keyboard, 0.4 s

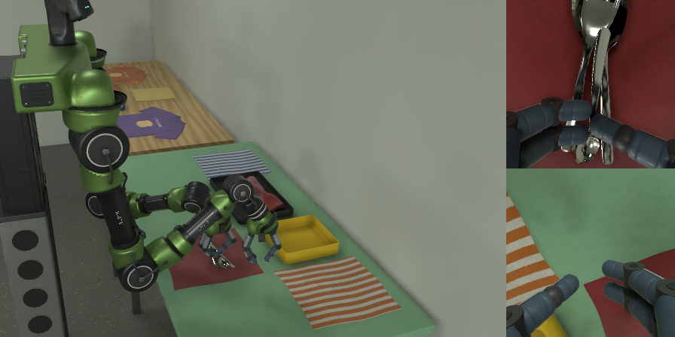R 50 911 1325, 0 100 0, -100 0 -5, 22, tips 0 -20 145, 12 19 147, -12 19 147. L -85 996 1457, 0 100 0, 89 0 45, 0, tips 0 8 128, 12 -8 130, -12 -8 130. Base. Camera 1014, 1 43 90, 100 -3 0

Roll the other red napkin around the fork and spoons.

R> x1 L> z14 thumb 0 6 1 index 0 -5 0 middle 0 -6 0
